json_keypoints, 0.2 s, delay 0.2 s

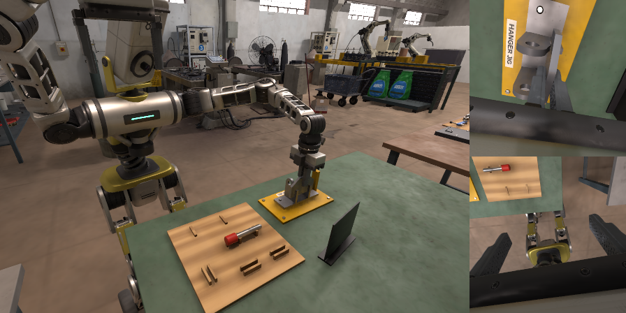R 392 -98 491, 0 0 -100, 0 -100 0, 110. L 499 388 98, 0 0 -100, 99 -13 0, 8. Base. Camera 891 -241 534, -70 57 -44, 63 78 2
{"right": {"points": [391.6, -98.2, 610.6, 391.8, -33.1, 490.6, 391.5, -163.1, 490.5]}, "left": {"points": [498.9, 387.6, 217.7, 512.6, 385.9, 97.7, 485.0, 389.5, 97.7]}, "base": [0.0, 0.0, 0.000]}

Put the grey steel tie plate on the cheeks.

{"right": {"points": [391.2, -98.4, 610.7, 391.4, -33.3, 490.7, 391.2, -163.3, 490.6]}, "left": {"points": [498.3, 387.6, 214.4, 508.3, 386.4, 94.4, 488.4, 389.0, 94.4]}}
